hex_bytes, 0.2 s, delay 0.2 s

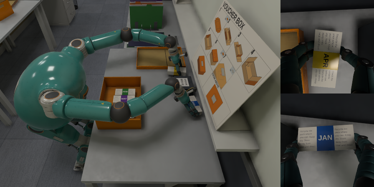R 285 828 706, 58 81 12, 17 2 -99, 121, tips 0 -73 145, 12 64 147, -12 64 147. L 264 829 1020, 37 93 -3, -11 1 -99, 48, tips 0 32 145, 12 -33 146, -12 -34 146. Base. Camera 871, -1 72 70, 100 1 0

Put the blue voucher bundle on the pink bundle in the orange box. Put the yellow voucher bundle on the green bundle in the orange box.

7227CA5948EE8006AD29980080080080080080080080080070C9566097FA7FC7CDBAE800800800800800800800800800800800800
